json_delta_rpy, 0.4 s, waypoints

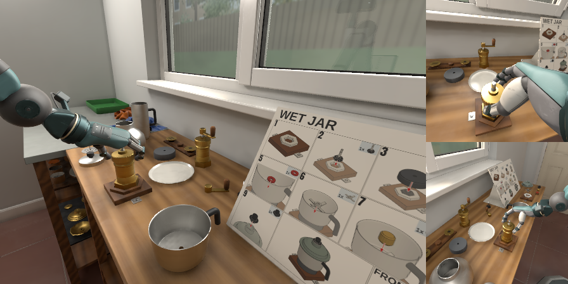R 561 70 907, 32 48 -82, 83 -55 0, 62, tips 13 8 124, 25 86 125, 6 85 125. Base. Camera 398 -480 1152, 62 70 -36, 75 -66 2

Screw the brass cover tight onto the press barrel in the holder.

{"arm": {"position": {"x": 2.1, "y": 2.0, "z": -0.1}, "rotation": {"roll": -15.1, "pitch": 9.1, "yaw": 15.7}, "grip": 0.66, "thumb": {"thumb_x": 0.1, "thumb_y": -0.5, "thumb_z": 0.0}, "index": {"index_x": 0.0, "index_y": 0.4, "index_z": 0.0}, "middle": {"middle_x": -0.1, "middle_y": 0.5, "middle_z": 0.0}}, "base": {"forward": -0.5, "left": 0.0, "turn_left": 0.0}}
